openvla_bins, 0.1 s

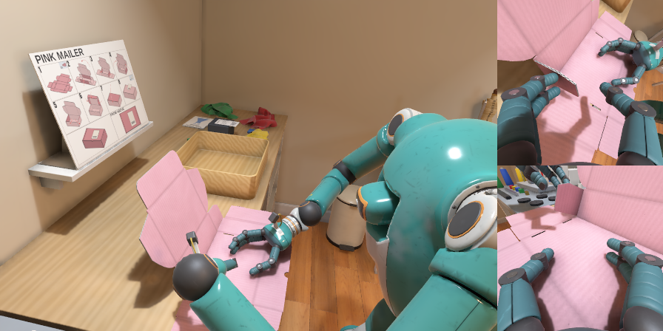R -12 250 890, -81 46 -36, -56 -43 71, 80, tips 0 -49 146, 12 48 147, -12 48 147. L -90 241 753, -3 27 96, 95 -28 11, 61, tips 0 39 146, 12 -40 147, -12 -38 147. Base. Camera 635, 7 -90 -44

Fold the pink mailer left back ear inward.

128 128 128 128 128 128 158 128 128 128 128 128 128 128 128 128 127 126 139 117 135 141 120 128 128 128 128 128 128 128 128 128 128 128 128
